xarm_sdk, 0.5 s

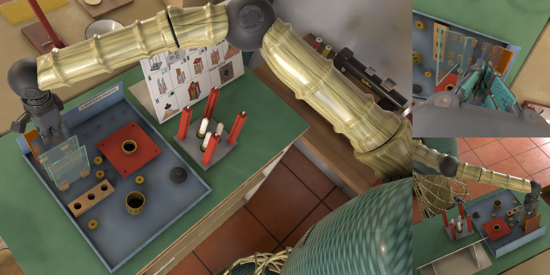R 878 156 176, 1 1 -100, 98 -18 1, 3. Base. Camera 356 394 1056, 19 -50 -85, -79 -59 17
arm.set_servo_cartesian([877.6, 156.2, 176.3, 179.7, -0.5, 79.7])
arm.set_gripper_position(20)
base.move(0.0, 0.0, 0.0)

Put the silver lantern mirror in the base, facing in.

arm.set_servo_cartesian([876.9, 156.0, 193.5, 179.7, -0.5, 79.8])
arm.set_gripper_position(0)
